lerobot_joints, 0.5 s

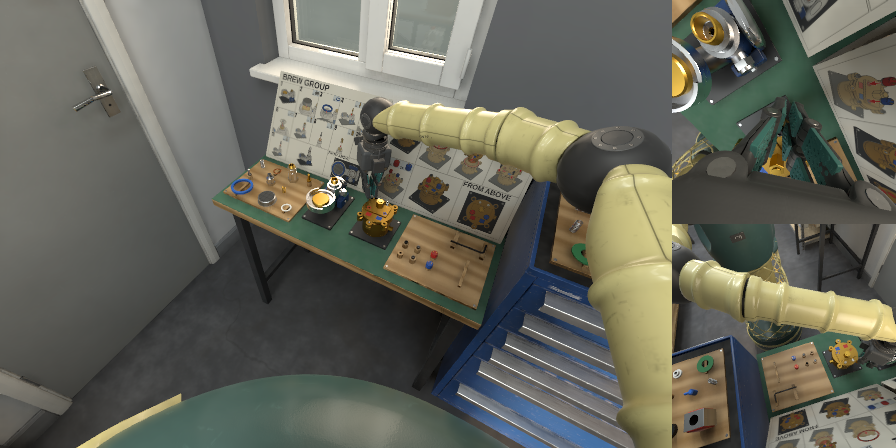R joints 95 -7 68 63 107 73 25, 800 280 840, -1 0 -100, 65 -76 -1, 8. Torso joints 625. Camera 120 37 1472, 59 31 -74, 46 -89 0
{"j1.pos": 95.4, "j2.pos": -6.8, "j3.pos": 67.7, "j4.pos": 62.6, "j5.pos": 106.5, "j6.pos": 72.5, "j7.pos": 25.0, "grip.pos": 7, "t1.pos": 624.5}

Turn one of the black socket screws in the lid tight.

{"j1.pos": 96.9, "j2.pos": -6.4, "j3.pos": 65.1, "j4.pos": 63.4, "j5.pos": 108.3, "j6.pos": 70.8, "j7.pos": 57.5, "grip.pos": 0, "t1.pos": 624.5}
